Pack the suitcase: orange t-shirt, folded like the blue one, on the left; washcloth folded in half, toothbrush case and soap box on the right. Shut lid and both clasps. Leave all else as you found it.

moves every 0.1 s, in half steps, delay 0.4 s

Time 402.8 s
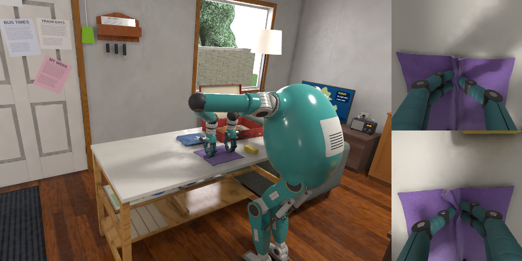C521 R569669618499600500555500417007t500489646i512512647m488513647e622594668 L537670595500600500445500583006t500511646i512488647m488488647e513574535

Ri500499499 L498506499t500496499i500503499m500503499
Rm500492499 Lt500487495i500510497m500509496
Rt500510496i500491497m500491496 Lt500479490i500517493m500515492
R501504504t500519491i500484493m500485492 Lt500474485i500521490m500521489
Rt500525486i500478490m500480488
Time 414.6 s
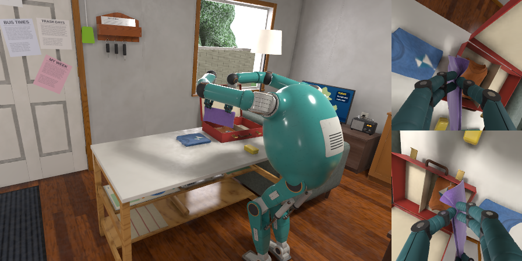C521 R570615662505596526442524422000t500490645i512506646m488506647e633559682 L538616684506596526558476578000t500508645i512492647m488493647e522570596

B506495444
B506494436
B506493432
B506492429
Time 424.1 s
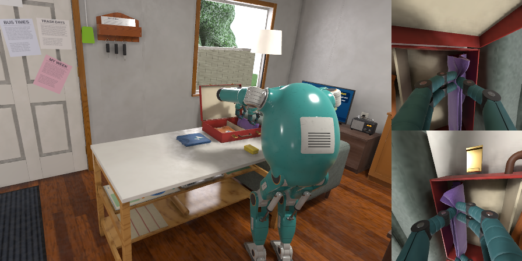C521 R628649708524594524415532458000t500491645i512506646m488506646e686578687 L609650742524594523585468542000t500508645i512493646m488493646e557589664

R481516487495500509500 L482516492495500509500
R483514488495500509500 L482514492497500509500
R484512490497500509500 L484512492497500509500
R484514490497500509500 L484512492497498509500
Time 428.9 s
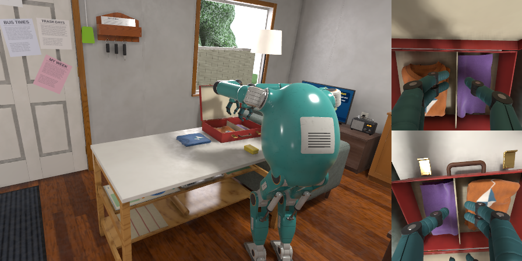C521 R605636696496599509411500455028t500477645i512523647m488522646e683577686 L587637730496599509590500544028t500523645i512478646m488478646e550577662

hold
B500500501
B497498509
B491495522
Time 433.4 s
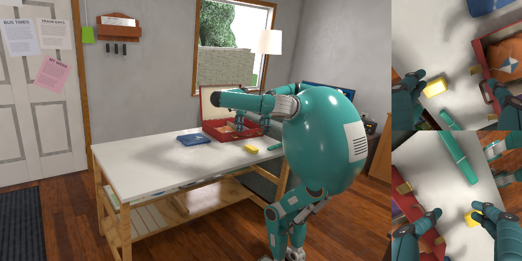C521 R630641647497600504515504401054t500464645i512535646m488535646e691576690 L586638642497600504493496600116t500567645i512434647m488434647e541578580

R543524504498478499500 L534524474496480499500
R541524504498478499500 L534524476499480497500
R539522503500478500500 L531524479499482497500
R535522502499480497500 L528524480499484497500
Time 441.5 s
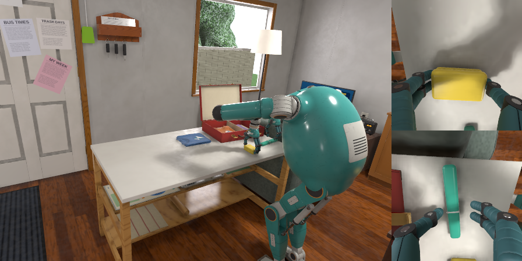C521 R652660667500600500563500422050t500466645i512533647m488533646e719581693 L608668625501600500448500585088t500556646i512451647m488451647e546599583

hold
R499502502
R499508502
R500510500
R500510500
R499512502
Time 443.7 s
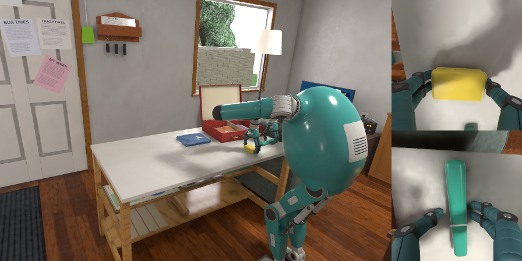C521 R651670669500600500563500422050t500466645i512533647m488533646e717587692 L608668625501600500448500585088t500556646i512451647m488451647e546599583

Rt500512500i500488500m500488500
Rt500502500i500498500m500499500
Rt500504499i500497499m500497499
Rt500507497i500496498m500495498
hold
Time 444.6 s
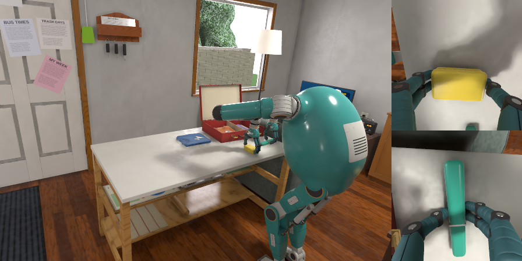C521 R651670669500600500563500422026t500478645i512522646m488522646e717587692 L608669625501600500448500585088t500556646i512451647m488451647e546599583

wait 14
R500494500 L500492500
R500486500 L500486500
R500480500 L500480500
R500478500 L498476499
R499474502 L496470501
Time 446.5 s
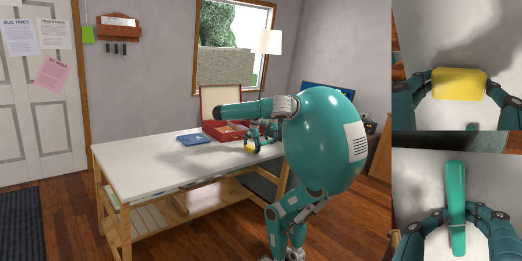C521 R651670669500600500563500422026t500478645i512522647m488521646e717587692 L608668625501600500448500585088t500556646i512451647m488451647e546599583

R500470500 L496470501
R500468500e500478500 L496470501
R500470500e500478500 L496468501
R500468500501504498500e499478502 L494466500498498499500
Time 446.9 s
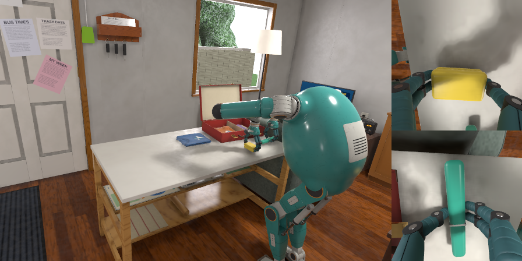C521 R651665669500600500563500422026t500478645i512521647m488521646e718585692 L608664625500600500448500585088t500556646i512451647m488451647e546597583

R499468502501508498500 L492468499
R495466502500510500500 L490468499500496500500
R493466502500512500500 L488468498500496500500
R490468503500514500500 L484470499500496500500
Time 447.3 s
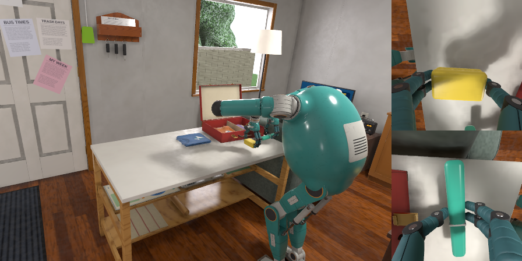C521 R651658669500600500563500422026t500478645i512521647m488521646e718580693 L607657625500600500448500585088t500556646i512451647m488451647e545592583

R488470504500514500500 L482472498500496500500
R487472506500512500500 L482474498500496500500
R488474504500512500500 L482474498499496502500
R488476504500510500500 L482478496499496502500
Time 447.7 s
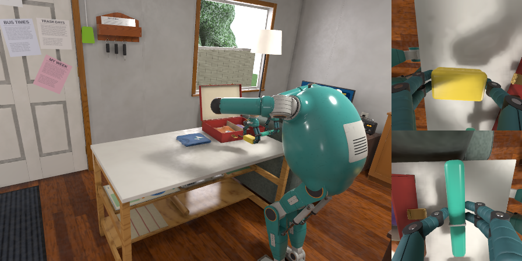C521 R650651670500600500556500417026t500478645i512521647m488521646e718576693 L604650624501600500445501584088t500556646i512451647m488451647e543588582

R488478504500508500500 L482480498500496500500
R490482503501508498500 L486484497
R492486504501506498500 L488488498500498500500
R495492502500504500500 L494492500
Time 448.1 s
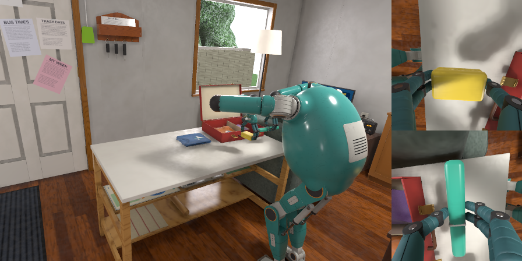C521 R647645671500600500548500412026t500478645i512521647m488521646e717574693 L600644624500600500443500582088t500556646i512451647m488451647e541584578

hold
hold
L500500500
hold
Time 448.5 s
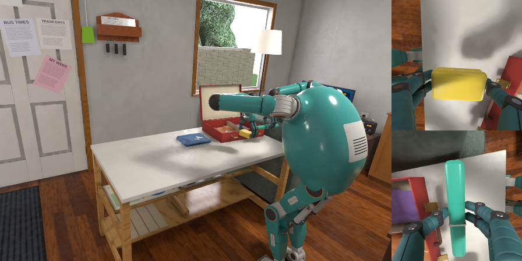C521 R645641672501600500543500410026t500478645i512521647m488521646e715572693 L597641623500600500441500581088t500556646i512451647m488451647e540581575

B501500499
B502500498
R500500500 B503501496
B504501495
B505501494
B506501492
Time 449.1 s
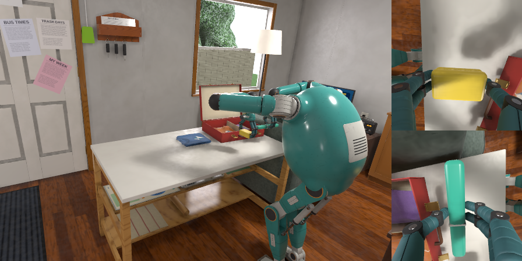C521 R645641672500600500542500409026t500478645i512521647m488521646e715572693 L597641624500600500441500581088t500556646i512451647m488451647e539581576

B507501491
B508501490
B508501489
B509501488
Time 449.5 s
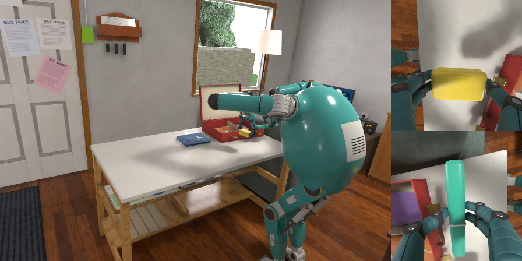C521 R645641674500600500541500409026t500478645i512521647m488521646e716572694 L597641626500600500442500582088t500556646i512451647m488451647e538581579

B510502488
B510502487
B510501487
B510501487
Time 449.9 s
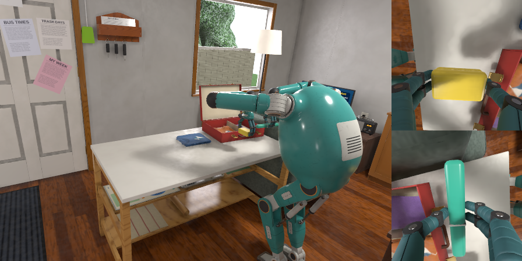C521 R647641677500600500538500407026t500478645i512521647m488521646e717572695 L596641632500600500445500584088t500556646i512451647m488451647e537581586

B510502487
B510502487
B510501488
B509501488
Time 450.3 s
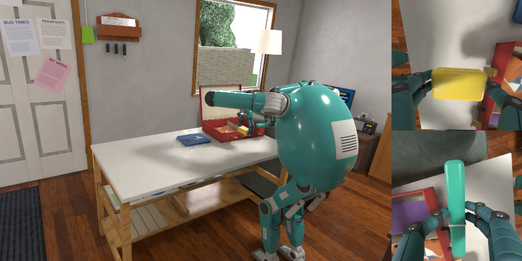C521 R648641682500600500534500406026t500478645i512521647m488521646e720572696 L596641638500600500449500586088t500556646i512451647m488451647e535581594

B509501489
B508501490
B507502491
B506502492
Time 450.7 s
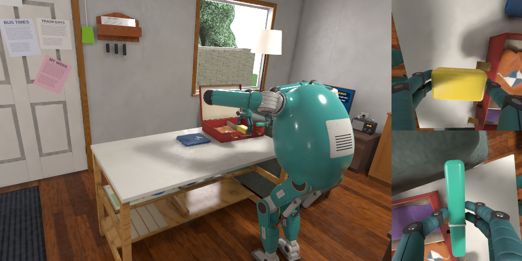C521 R650641686501600500531500405026t500478645i512521647m488521646e722572698 L596641645500600500452500588088t500556646i512451647m488451647e533581603

B505501493
B504500495
B503500496
hold
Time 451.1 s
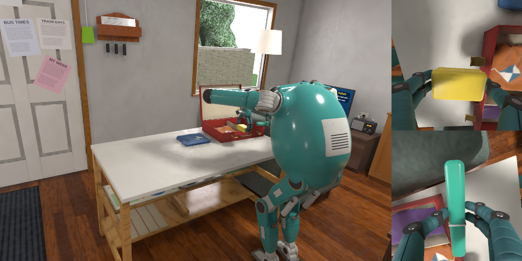C521 R651641689500600500528500404026t500478645i512521647m488521646e724572699 L596641649500600499455500589088t500556646i512451647m488451647e532581610

hold
hold
hold
hold
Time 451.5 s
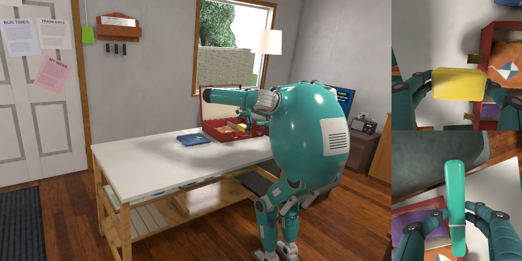C521 R652641691500600500526500403026t500478645i512521647m488521646e725572700 L597641652500600499456500590088t500556646i512451647m488451647e532581614

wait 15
R494500504500506500500
R487500508500512500500
R482500511500518500500
R479500512501520498500
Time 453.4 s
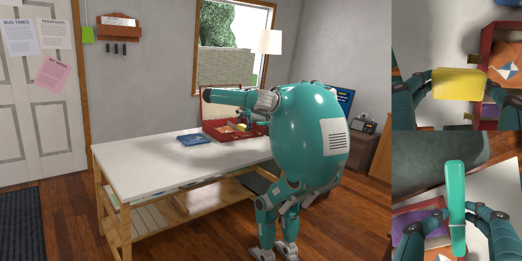C521 R652641691501600500526500403026t500478645i512521647m488521646e725572700 L597641652500600500456500590088t500556646i512451647m488451647e532581614

R478500514503522499500
R476500515502526501500
R475500517502528501500
R473500518503528499500
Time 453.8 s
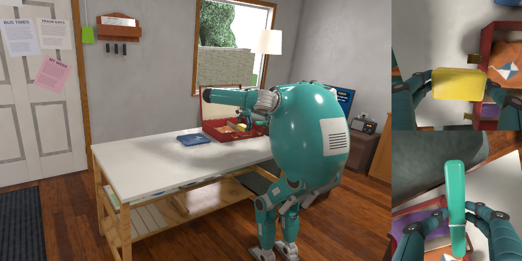C521 R650641692501600500518500402026t500478645i512521647m488521646e723572700 L597641652500600500456500590088t500556646i512451647m488451647e532581614

R470500519501530498500
R471500522500532500500
R471500522502534501500
R471500522503534499500
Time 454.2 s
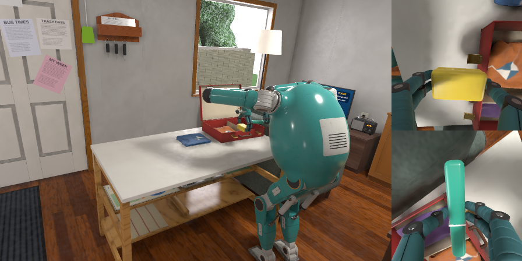C521 R645641696501600501499501400026t500478645i512521647m488521646e717573701 L597641652500600500456500590088t500556646i512451647m488451647e532581614

R473500524503536499500
R473502524502536501500e473496499
R473502524502534501500
R474502525503530499500
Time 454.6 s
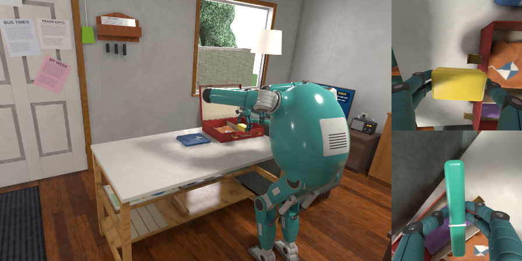C521 R638641700502600501475502403026t500478645i512521647m488521646e711574701 L597641652500600500456500590088t500556646i512451647m488451647e532581614

R476504526503526497500
R476506526503524499500
R479508524504524499500
R479508524504522499500
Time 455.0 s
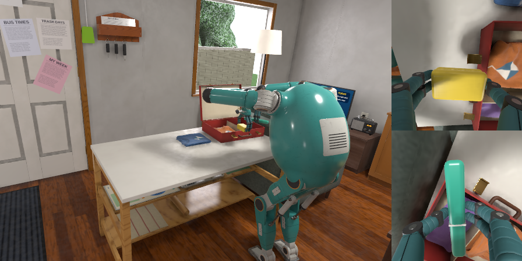C521 R632641706503600502450503414026t500478645i512521647m488521646e704574701 L597641652500600500456500590088t500556646i512451647m488451647e532581614

R479510524503520499500
R480512523503520497500
R482512521503520497500
R483510519503520499500
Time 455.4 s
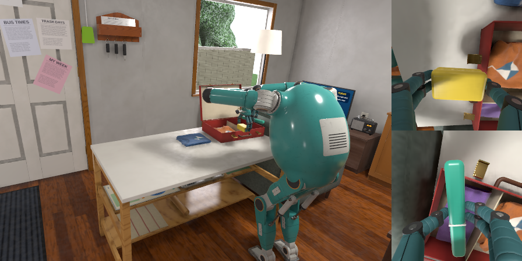C521 R627643711505600503434505425026t500478645i512521647m488521646e697576700 L597641652500600500456500590088t500556646i512451647m488451647e532581614

R485510518504518499500
R488512517504516499500
R488510517503514499500
R488510515503512499500
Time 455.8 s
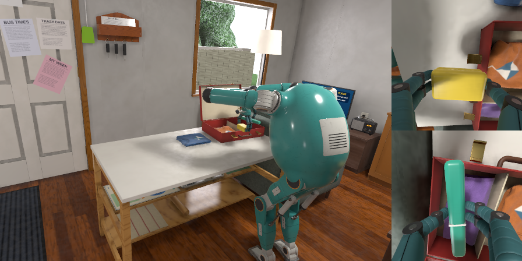C521 R623645717507600504423508436026t500478645i512521647m488521646e691577699 L597641652500600500456500590088t500556646i512451647m488451647e532581614

R490508511502512501500
R494506511502510501500
R496504505
Lt500482500m500514499
